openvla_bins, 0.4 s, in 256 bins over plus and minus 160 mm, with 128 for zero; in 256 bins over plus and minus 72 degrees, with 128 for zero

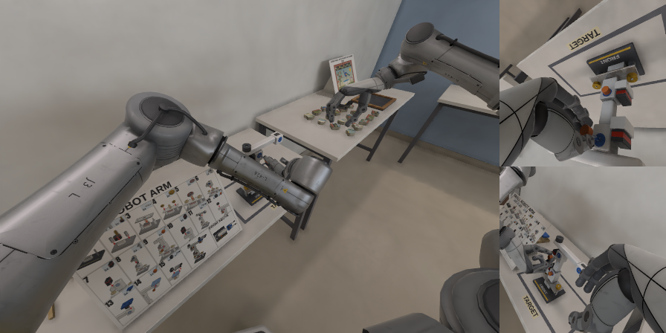R 306 -156 604, -23 82 53, -93 -34 12, 38, tips 14 23 134, 25 78 135, 7 77 136, -11 43 72. L 68 -21 644, -61 -47 64, -49 -41 -77, 9, tips 16 -37 134, 26 -64 135, 7 -61 135, -11 -47 60. Base. Camera 633, 0 -75 -66

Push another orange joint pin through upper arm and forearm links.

128 128 128 128 128 128 93 128 128 128 128 128 128 128 128 128 128 128 128 120 123 134 128 128 128 0 127 128 128 128 128 128 128 128 128 128 128 128 128 128 128
